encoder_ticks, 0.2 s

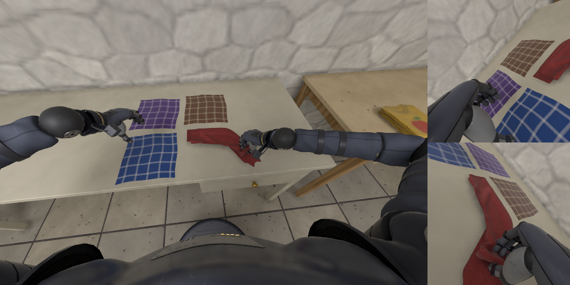R joints 69 63 -100 120 35 -40 49, 466 -186 831, 4 3 -100, 85 53 5, 19, tips 15 29 124, 21 63 125, 4 63 125, -13 63 122, -28 65 109. L joints 78 77 -85 126 56 -48 41, 497 262 972, 13 -5 -99, -93 34 -14, 69, tips 15 -4 124, 21 -89 125, 4 -89 125, -12 -89 122, -27 -90 109. Torso joints 693. Base. Head -5 55. Camera 122 -6 1393, 57 -5 -82, -9 -100 0
2830,2760,916,3417,2449,1596,2608,19,15,29,124,21,63,125,4,63,125,-13,63,122,-28,65,109,2932,2924,1079,3484,2680,1500,2517,69,15,-4,124,21,-89,125,4,-89,125,-12,-89,122,-27,-90,109,693,0,0,2048,1991,2673

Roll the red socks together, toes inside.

2829,2765,915,3421,2447,1597,2608,27,15,25,124,21,68,125,4,68,125,-13,69,122,-28,71,109,2932,2924,1079,3484,2680,1500,2517,70,15,-4,124,21,-88,125,4,-89,125,-12,-89,122,-27,-91,109,693,0,0,2048,1991,2673
